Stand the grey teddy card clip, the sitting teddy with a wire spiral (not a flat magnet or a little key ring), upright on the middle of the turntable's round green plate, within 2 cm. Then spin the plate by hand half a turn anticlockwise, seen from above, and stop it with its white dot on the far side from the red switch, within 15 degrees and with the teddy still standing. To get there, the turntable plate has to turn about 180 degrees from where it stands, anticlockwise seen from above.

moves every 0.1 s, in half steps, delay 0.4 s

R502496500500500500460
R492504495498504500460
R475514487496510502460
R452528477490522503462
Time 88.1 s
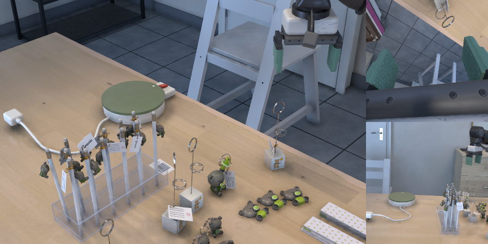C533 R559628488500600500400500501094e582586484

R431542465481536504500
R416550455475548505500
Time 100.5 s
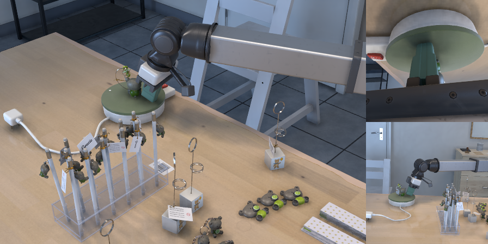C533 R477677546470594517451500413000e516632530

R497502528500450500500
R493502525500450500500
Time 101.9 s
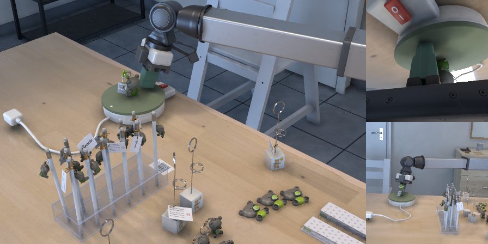C533 R475677560468594487539500408000e513632556

R523408508511500475540
R525396509513500471540
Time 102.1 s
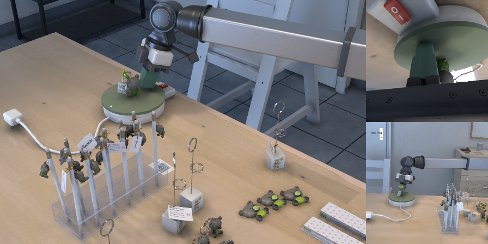C533 R475677560469594487539500408000e513632556

R523400508513500469540
R519418508511500475540
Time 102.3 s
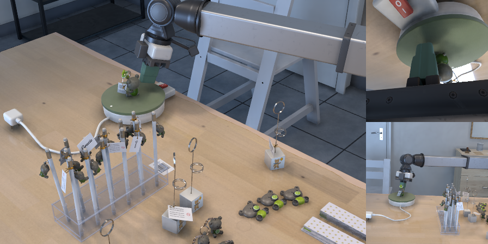C533 R476673560474596489539500408000e512628556

R514442505508500483518
R508468503
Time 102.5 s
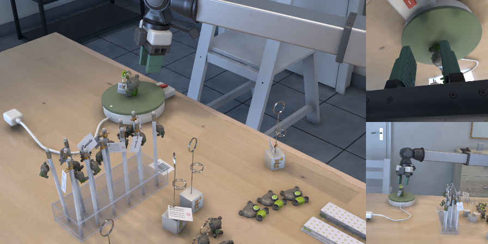C533 R478662561483598493539500408046e510618555

R504488500
hold
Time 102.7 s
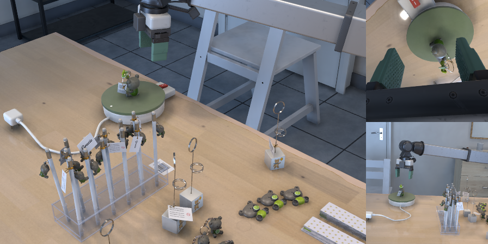C533 R480652562494600498539500408086e507608554

hold
hold
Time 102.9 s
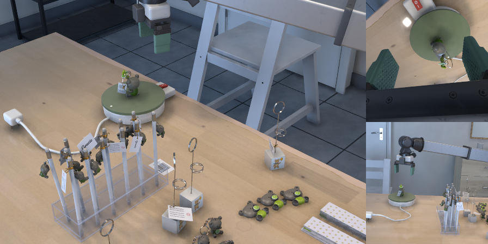C533 R481647562499600500539501408094e506602553

hold
hold
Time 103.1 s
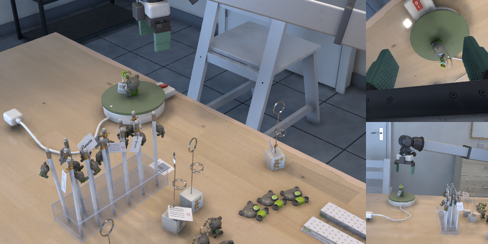C533 R482647562500600500539500408094e505601553

R500498502
hold
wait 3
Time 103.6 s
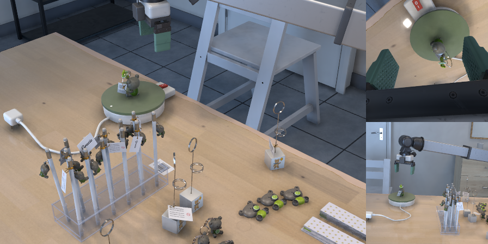C533 R482647562499600500539500408094e505601553

hold
hold
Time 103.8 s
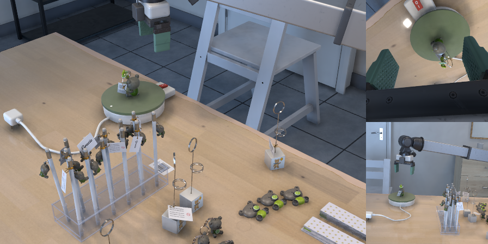C533 R481647563499600500539500408094e505601553

hold
hold
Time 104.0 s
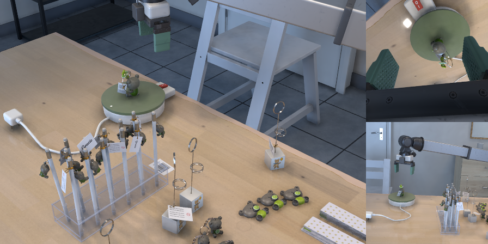C533 R481647563499600500539500408094e505601553

hold
hold
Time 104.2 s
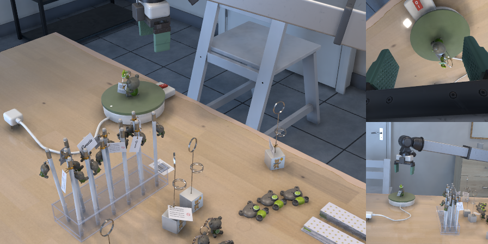C533 R481647563499600500539500408094e505601553

hold
hold
